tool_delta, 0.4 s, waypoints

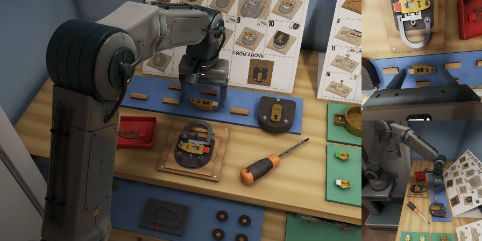R 21 695 678, 0 100 -1, -97 0 25, 84. Camera 1584, -4 75 66, 100 6 0

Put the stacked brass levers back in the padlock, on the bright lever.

R500500510
